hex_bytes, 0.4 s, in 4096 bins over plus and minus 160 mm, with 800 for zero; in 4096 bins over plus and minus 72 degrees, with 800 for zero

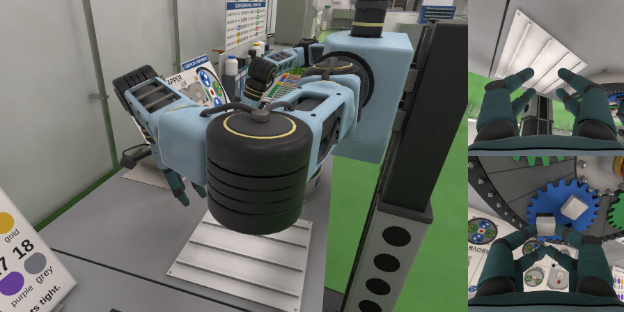R 17 400 902, -33 94 -8, 22 0 -98, 20, tips 18 -18 130, 19 18 131, -19 6 126, -19 -6 126. L -78 347 510, 33 94 10, -30 0 96, 34, tips 19 25 131, 19 -25 131, -19 -25 131, -19 25 131. Base. Camera 503, 1 47 88, 100 -3 0

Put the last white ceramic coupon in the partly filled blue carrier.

8287F2883803800809F42800800800800800800800800800800800800800800800800800800B2B800800800800800800800800800800800800800800800
